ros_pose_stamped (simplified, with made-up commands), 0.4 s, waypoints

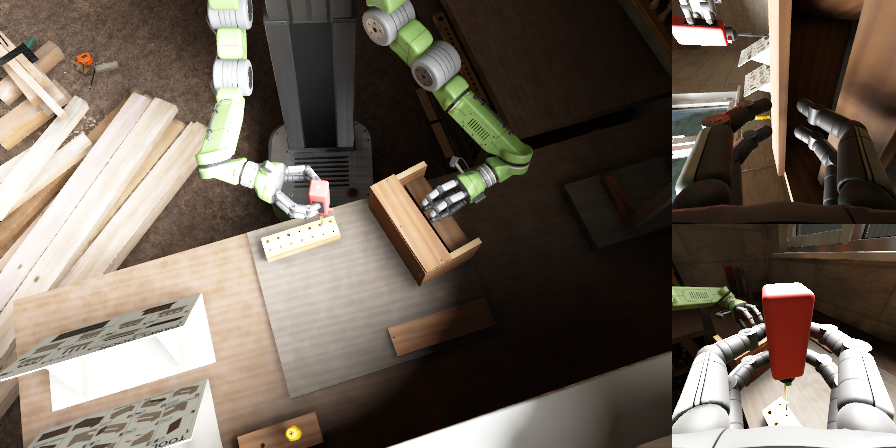R 563 21 1098, 31 94 -17, 95 -31 1, 35, tips 18 -23 145, 18 28 147, -18 28 146, -18 -22 144. L 546 308 963, 45 -86 -24, -11 21 -97, 27, tips 18 22 147, 18 -22 146, -18 -22 147, -18 21 147. Base. Camera 1091 74 2208, -38 -1 -92, 2 100 -2
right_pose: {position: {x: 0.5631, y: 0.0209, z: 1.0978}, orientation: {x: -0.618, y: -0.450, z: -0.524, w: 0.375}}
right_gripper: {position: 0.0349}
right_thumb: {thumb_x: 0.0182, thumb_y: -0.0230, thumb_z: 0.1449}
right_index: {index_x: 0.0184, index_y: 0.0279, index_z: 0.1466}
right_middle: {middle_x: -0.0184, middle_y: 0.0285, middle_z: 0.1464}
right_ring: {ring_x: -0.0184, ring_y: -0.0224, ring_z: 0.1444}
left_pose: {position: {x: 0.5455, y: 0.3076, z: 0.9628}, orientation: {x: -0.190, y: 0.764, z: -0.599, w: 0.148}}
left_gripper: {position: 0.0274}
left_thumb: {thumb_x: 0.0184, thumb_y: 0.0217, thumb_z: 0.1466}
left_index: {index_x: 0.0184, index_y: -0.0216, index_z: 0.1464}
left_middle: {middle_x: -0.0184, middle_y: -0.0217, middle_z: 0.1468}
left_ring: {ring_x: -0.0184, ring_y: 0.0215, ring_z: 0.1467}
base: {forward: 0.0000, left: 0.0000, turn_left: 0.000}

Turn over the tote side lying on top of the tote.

right_pose: {position: {x: 0.5632, y: 0.0208, z: 1.0978}, orientation: {x: -0.618, y: -0.450, z: -0.524, w: 0.376}}
right_gripper: {position: 0.0203}
right_thumb: {thumb_x: 0.0191, thumb_y: 0.0148, thumb_z: 0.1239}
right_index: {index_x: 0.0174, index_y: -0.0262, index_z: 0.1136}
right_middle: {middle_x: -0.0194, middle_y: -0.0256, middle_z: 0.1144}
right_ring: {ring_x: -0.0194, ring_y: 0.0266, ring_z: 0.1094}
left_pose: {position: {x: 0.5496, y: 0.2996, z: 0.9618}, orientation: {x: -0.190, y: 0.759, z: -0.605, w: 0.151}}
left_gripper: {position: 0.0279}
left_thumb: {thumb_x: 0.0184, thumb_y: 0.0219, thumb_z: 0.1466}
left_index: {index_x: 0.0184, index_y: -0.0215, index_z: 0.1467}
left_middle: {middle_x: -0.0184, middle_y: -0.0221, middle_z: 0.1470}
left_ring: {ring_x: -0.0184, ring_y: 0.0219, ring_z: 0.1468}
base: {forward: 0.0000, left: -0.0001, turn_left: 0.000}
